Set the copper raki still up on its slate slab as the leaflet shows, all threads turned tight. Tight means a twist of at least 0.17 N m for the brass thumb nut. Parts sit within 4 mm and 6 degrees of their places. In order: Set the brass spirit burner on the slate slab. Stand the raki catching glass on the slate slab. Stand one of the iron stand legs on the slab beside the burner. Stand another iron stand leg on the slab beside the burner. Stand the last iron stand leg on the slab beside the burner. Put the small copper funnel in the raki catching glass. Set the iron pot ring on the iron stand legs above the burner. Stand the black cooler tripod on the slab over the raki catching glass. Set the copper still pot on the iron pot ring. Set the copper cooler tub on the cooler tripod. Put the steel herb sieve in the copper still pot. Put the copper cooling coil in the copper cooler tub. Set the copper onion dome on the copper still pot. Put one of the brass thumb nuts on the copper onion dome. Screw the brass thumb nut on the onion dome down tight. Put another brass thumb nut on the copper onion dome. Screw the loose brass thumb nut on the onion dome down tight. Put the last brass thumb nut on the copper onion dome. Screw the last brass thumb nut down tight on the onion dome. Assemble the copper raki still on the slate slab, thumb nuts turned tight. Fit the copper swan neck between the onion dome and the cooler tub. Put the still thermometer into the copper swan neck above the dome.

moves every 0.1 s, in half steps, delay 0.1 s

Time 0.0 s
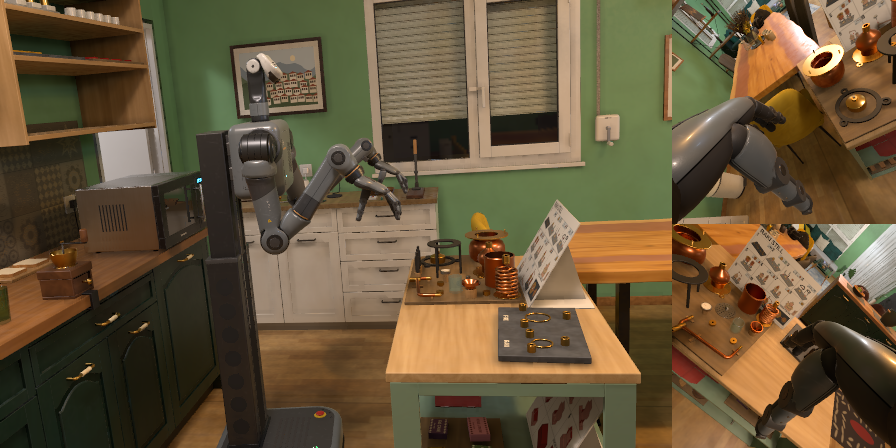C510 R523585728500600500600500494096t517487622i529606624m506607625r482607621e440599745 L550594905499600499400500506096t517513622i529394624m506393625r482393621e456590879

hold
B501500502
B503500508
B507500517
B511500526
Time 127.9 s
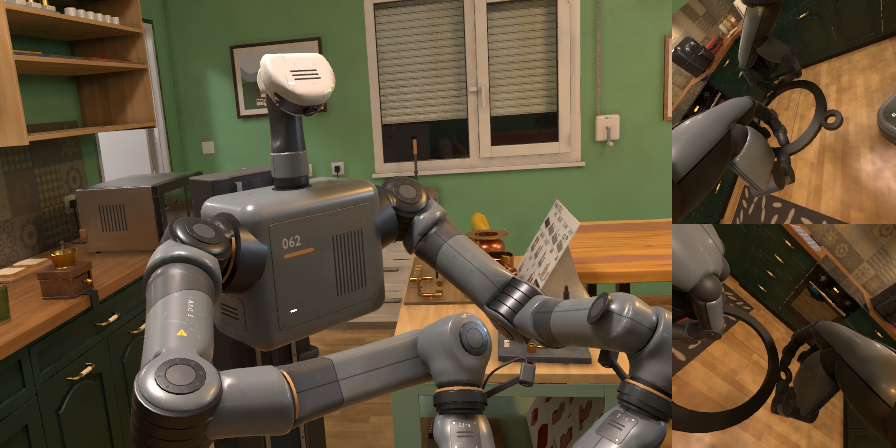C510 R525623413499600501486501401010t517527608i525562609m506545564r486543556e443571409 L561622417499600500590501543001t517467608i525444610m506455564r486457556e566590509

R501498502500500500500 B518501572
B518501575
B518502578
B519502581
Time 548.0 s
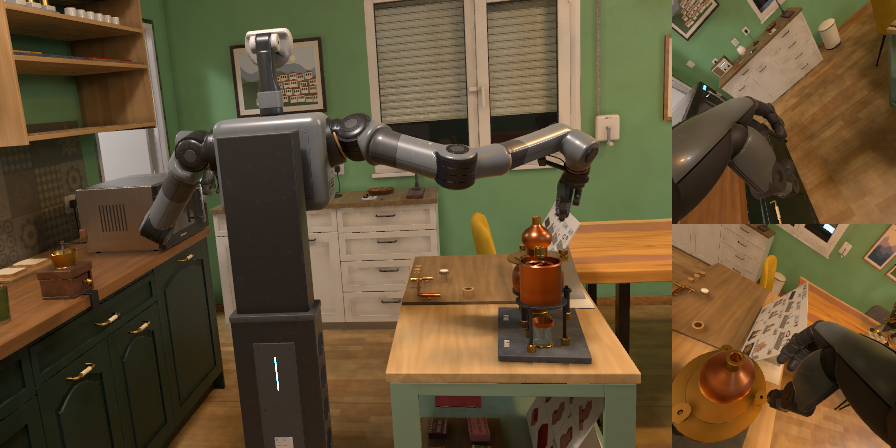C510 R645584671485599506536499593038t517520623i526574625m506574625r487540567e562538615 L384568797500600499477499403017t517477608i526431609m506456575r487460567e359575707

R481480505497476492500e499510503
R483494506499484496500
R477502506499484496500
R467504510500480494500
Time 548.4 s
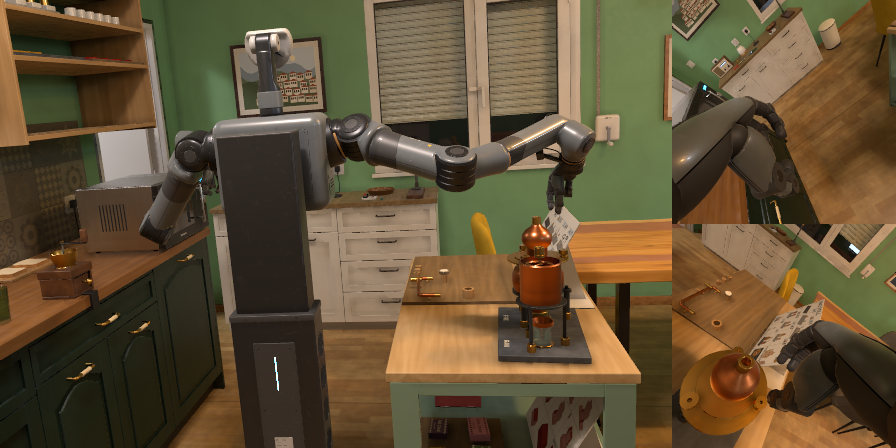C510 R641579672491600502516500599038t516520623i526574625m506574625r487540567e562539616 L384568797500600499477499403017t517477608i526431609m506456575r487460567e359575707

R455504510499474492500
R447506513500470489500e477522485
R454504513501474491500e480528492
R467502508501480496500e487526500
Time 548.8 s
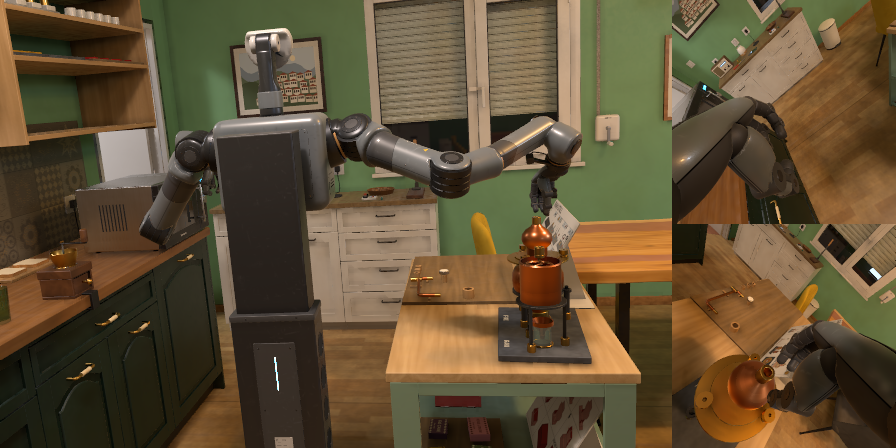C510 R631580674498600500496500600038t517520623i526574625m506574625r487540567e558542612 L384568797500600499477499403017t517477608i526431609m506456575r487460567e359575707

R484502504499490498500e494514502
hold
hold
hold
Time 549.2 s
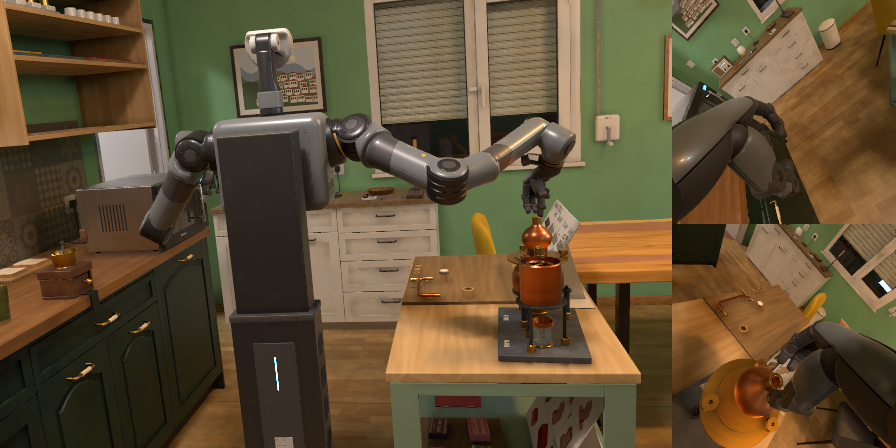C510 R628581675499600500490500599038t517520623i526574625m506574625r487540567e556546612 L384568797500600499477499403017t517477608i526431609m506456575r487460567e359575707

R499512503
R499524503
R501530502
R502528499
